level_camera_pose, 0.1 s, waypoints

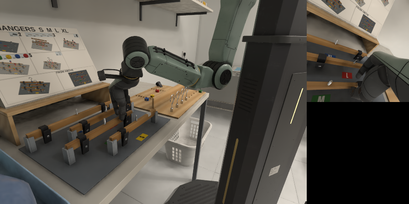R -125 270 584, 0 100 0, -48 0 87, 16, tips 20 32 149, 20 81 150, 8 52 89, -13 48 80. Base. Camera 346, 1 36 93, 100 -2 0
R469567396500600500452500587016t500500500i500500500m500500500r500500500 B500500500

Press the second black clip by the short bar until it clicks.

R469564396500600500452500588017
